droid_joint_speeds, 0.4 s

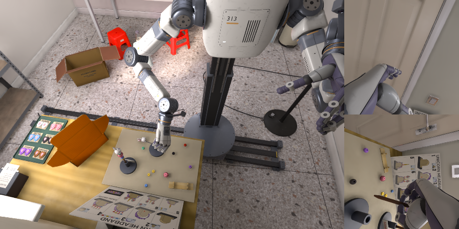R joints -7 47 -27 116 -10 -58 18, 455 -342 144, 23 -55 -80, 92 39 0, 0, tips 18 35 106, 19 53 108, 7 45 65, -10 42 58, -22 41 52. L joints 59 16 -22 122 30 -88 84, 571 42 678, 42 -78 -46, -91 -34 -25, 96, tips 15 12 123, 21 -106 124, 4 -106 125, -13 -107 122, -28 -104 102. Torso joints 897. Base. Camera 833 -199 1032, -54 -8 -84, -7 100 -5

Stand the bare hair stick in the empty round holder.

[-0.37, 0.12, -0.04, 0.12, -0.86, 0.04, 0.15, 1.00, -0.002, -0.003, 0.003, -0.001, 0.002, 0.001, 0.000, -0.002, 0.003, 0.000, -0.002, 0.004, 0.002, -0.001, 0.004, 0.00, 0.00, 0.00, 0.00, 0.00, 0.00, 0.00, 0.00, 0.000, 0.000, 0.000, 0.000, 0.000, 0.000, 0.000, 0.000, 0.000, 0.000, 0.000, 0.000, 0.000, 0.000, 0.000, 0.000, 0.000, 0.000, 0.000]
